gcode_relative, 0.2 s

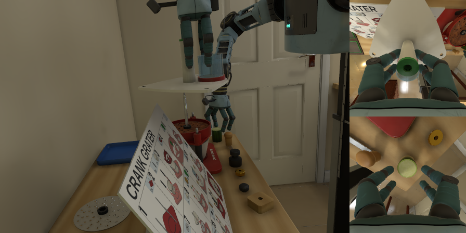R 326 -240 57, 7 6 -100, 61 -79 0, 54, tips 18 -35 131, 19 35 131, -19 35 131, -19 -35 131. L 435 238 370, 0 0 -100, -1 -100 0, 20, tips 18 18 130, 19 -18 131, -19 -30 131, -19 29 131. Base. Camera 485 810 414, 2 -96 -27, -99 1 -10

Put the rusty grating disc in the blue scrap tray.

T1 G91 G1 X14.2 Y-2.1 Z14.3
T2 G91 G1 X-0.4 Y0.1 Z0.1 A0.0 B0.0 C0.0 S4.8
